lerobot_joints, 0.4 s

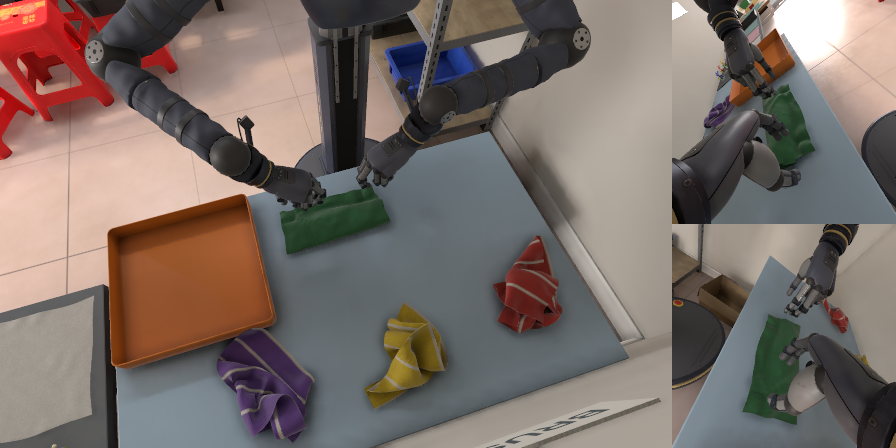R joints 6 64 -32 116 83 -54 -51, 363 -240 78, 0 0 -100, 22 98 0, 55, tips 15 12 124, 23 82 125, 6 82 125, -10 40 66, -21 39 60. L joints 47 28 -82 112 51 -54 -2, 358 -44 80, 0 0 -100, -14 99 0, 55, tips 15 -12 124, 24 -82 126, 6 -82 125, -10 -40 66, -22 -39 60. Torso joints 766. Base. Camera 829 -262 847, -44 10 -89, 28 96 -3
{"right_j1.pos": 5.7, "right_j2.pos": 63.8, "right_j3.pos": -31.8, "right_j4.pos": 115.8, "right_j5.pos": 83.3, "right_j6.pos": -54.5, "right_j7.pos": -51.2, "right_grip.pos": 57, "right_thumb_x.pos": 14.8, "right_thumb_y.pos": 11.8, "right_thumb_z.pos": 124.4, "right_index_x.pos": 23.3, "right_index_y.pos": 82.1, "right_index_z.pos": 125.0, "right_middle_x.pos": 6.2, "right_middle_y.pos": 81.7, "right_middle_z.pos": 125.0, "right_ring_x.pos": -10.0, "right_ring_y.pos": 40.3, "right_ring_z.pos": 65.7, "right_little_x.pos": -21.4, "right_little_y.pos": 38.8, "right_little_z.pos": 59.6, "left_j1.pos": 46.9, "left_j2.pos": 28.4, "left_j3.pos": -82.2, "left_j4.pos": 111.8, "left_j5.pos": 51.3, "left_j6.pos": -54.1, "left_j7.pos": -1.7, "left_grip.pos": 57, "left_thumb_x.pos": 15.2, "left_thumb_y.pos": -11.6, "left_thumb_z.pos": 124.3, "left_index_x.pos": 23.7, "left_index_y.pos": -81.8, "left_index_z.pos": 125.6, "left_middle_x.pos": 6.4, "left_middle_y.pos": -81.7, "left_middle_z.pos": 125.1, "left_ring_x.pos": -10.0, "left_ring_y.pos": -40.4, "left_ring_z.pos": 65.6, "left_little_x.pos": -21.5, "left_little_y.pos": -39.0, "left_little_z.pos": 59.6, "t1.pos": 765.5, "forward.pos": 0.0, "left.pos": 0.0, "turn_left.pos": 0.0}

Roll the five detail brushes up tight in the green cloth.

{"right_j1.pos": 7.8, "right_j2.pos": 60.6, "right_j3.pos": -34.7, "right_j4.pos": 109.0, "right_j5.pos": 88.1, "right_j6.pos": -60.2, "right_j7.pos": -67.9, "right_grip.pos": 57, "right_thumb_x.pos": 14.9, "right_thumb_y.pos": 11.9, "right_thumb_z.pos": 124.4, "right_index_x.pos": 23.3, "right_index_y.pos": 82.1, "right_index_z.pos": 124.9, "right_middle_x.pos": 6.2, "right_middle_y.pos": 81.7, "right_middle_z.pos": 125.0, "right_ring_x.pos": -10.0, "right_ring_y.pos": 40.3, "right_ring_z.pos": 65.8, "right_little_x.pos": -20.8, "right_little_y.pos": 38.8, "right_little_z.pos": 60.0, "left_j1.pos": 47.2, "left_j2.pos": 21.1, "left_j3.pos": -86.4, "left_j4.pos": 103.0, "left_j5.pos": 54.0, "left_j6.pos": -50.7, "left_j7.pos": -9.1, "left_grip.pos": 58, "left_thumb_x.pos": 15.2, "left_thumb_y.pos": -11.5, "left_thumb_z.pos": 124.3, "left_index_x.pos": 23.6, "left_index_y.pos": -82.0, "left_index_z.pos": 125.2, "left_middle_x.pos": 6.3, "left_middle_y.pos": -81.7, "left_middle_z.pos": 125.1, "left_ring_x.pos": -10.1, "left_ring_y.pos": -40.6, "left_ring_z.pos": 64.9, "left_little_x.pos": -21.0, "left_little_y.pos": -39.1, "left_little_z.pos": 58.9, "t1.pos": 765.1, "forward.pos": 0.0, "left.pos": 0.0, "turn_left.pos": 0.0}
